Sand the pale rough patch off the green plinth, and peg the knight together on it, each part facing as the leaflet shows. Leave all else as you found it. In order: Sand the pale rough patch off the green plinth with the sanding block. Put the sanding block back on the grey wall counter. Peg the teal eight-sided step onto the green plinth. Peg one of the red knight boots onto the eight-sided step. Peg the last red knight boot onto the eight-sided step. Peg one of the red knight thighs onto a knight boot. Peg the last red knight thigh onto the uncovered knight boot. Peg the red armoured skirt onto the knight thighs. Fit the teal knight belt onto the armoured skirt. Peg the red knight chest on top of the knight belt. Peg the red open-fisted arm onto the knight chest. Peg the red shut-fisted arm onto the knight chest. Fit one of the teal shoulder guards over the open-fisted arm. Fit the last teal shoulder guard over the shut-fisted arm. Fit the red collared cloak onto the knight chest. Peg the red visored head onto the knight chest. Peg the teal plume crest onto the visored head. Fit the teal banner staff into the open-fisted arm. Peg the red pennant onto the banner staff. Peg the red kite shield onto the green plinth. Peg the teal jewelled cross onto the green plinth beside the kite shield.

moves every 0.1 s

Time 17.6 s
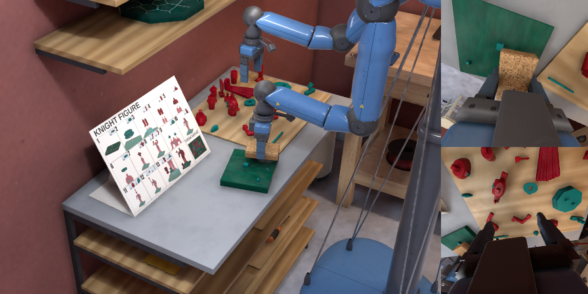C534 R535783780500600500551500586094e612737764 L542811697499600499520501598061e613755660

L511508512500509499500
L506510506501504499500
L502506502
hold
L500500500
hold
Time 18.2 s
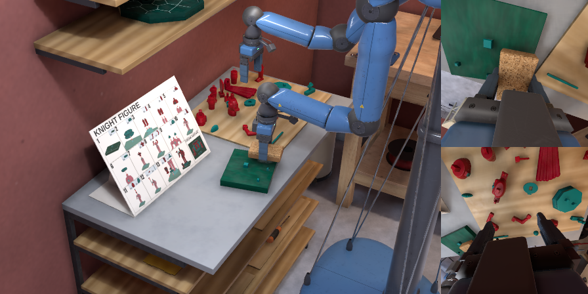C534 R534783779500600500551500586094e612737764 L544814699500600500526500597061e614755659

L500500500
L500505500
L499511500500501501500
L499512500
L498509501
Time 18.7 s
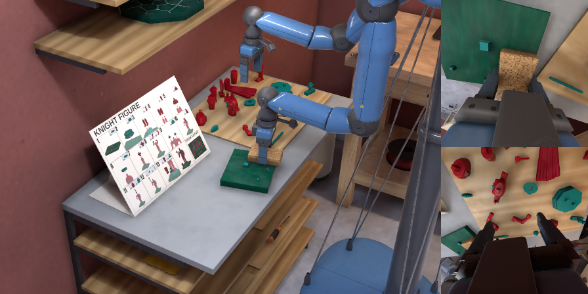C534 R534783780500600500551500586094e612737764 L544818699499600500527500596061e614755659

L488504504
L481503505
L496503502
L517503497
L529503493
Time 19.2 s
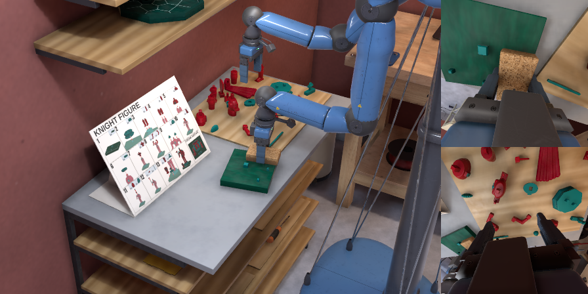C534 R534783780500600500551500586094e612737764 L544818700499600500527500596061e612755660

L528503493
L507503498
L484503503
L471503506
L471503505
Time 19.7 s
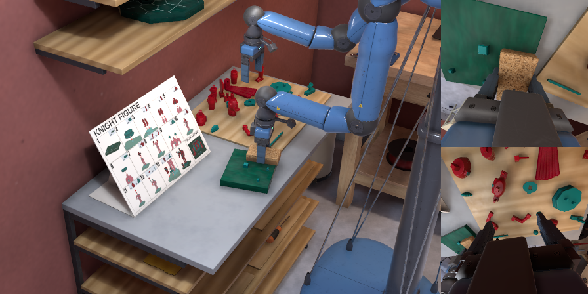C534 R535783779500600500551500586094e612737764 L541818701500600500527500596061e612755660

L493503499
L518503492
L530503488
L528503489
L507503497
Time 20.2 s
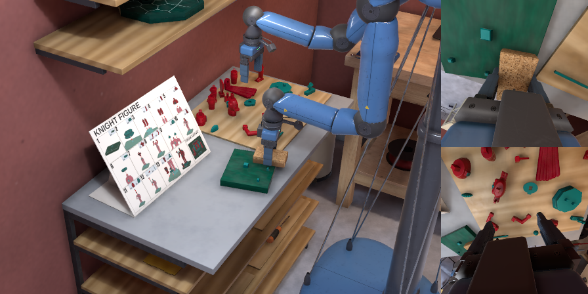C534 R535783779500600500551500586094e612737764 L549818697499600500527500596061e617755657

L483503505
L471504509
L472503510
L495503504
L519503497
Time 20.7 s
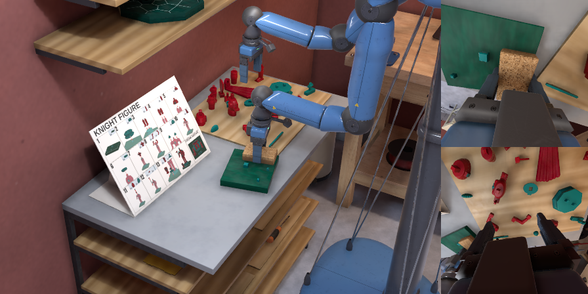C534 R534784780500600500551500586094e612737764 L541818701500600500527500596061e610755661

L531503493
L529503493
L507503498
L483503504
L470504506
